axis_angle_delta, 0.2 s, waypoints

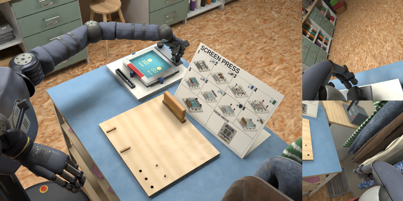R 361 -200 1200, 0 0 -100, 100 0 0, 96, tips 15 -12 123, 21 106 124, 4 106 125, -13 107 122, -28 104 102. L 602 660 945, 1 0 -100, -42 -91 0, 41, tips 15 -19 125, 23 -75 126, 6 -75 126, -10 -40 66, -21 -39 59. Base. Camera 659 -585 1933, -10 68 -72, 99 15 0

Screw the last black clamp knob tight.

right position: 0.1 0.0 0.0; thumb: 0.0 0.0 0.0
left position: 0.0 0.0 0.0; rotation: 0.02 0.21 -0.98 0.3; gripper: 3.9; thumb: 0.0 -0.4 0.0; index: 0.0 0.3 0.0; middle: 0.0 0.3 0.0; ring: 0.0 0.0 -0.1; little: 0.0 0.0 0.0
base: 0.0 0.0 0.0
